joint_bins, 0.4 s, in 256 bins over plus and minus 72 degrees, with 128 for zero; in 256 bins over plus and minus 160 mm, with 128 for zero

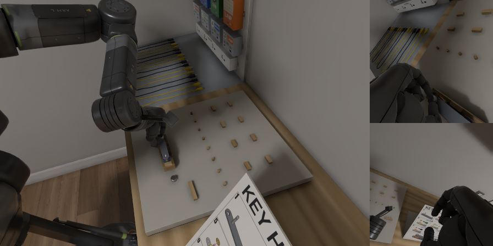R joints 135 7 -67 91 -82 113 -93, 299 46 563, 0 0 -100, 100 0 0, 11, tips 18 29 106, 17 65 108, 6 44 74, -10 40 66, -21 39 60. L joints 73 38 -100 120 56 -114 159, 350 214 66, 0 0 -100, -25 -97 0, 5, tips 17 -32 107, 18 -61 108, 6 -44 74, -10 -40 66, -21 -39 60. Torso joints 375. Base. Camera 472 -204 533, -8 71 -70, 99 -1 -12

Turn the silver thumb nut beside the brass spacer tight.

128 128 128 128 128 128 128 30 128 128 128 128 128 128 128 128 128 128 128 128 128 128 128 128 128 128 128 128 128 128 0 129 123 125 129 134 124 129 128 126 128 128 126 128 128 127 128 128 128 128
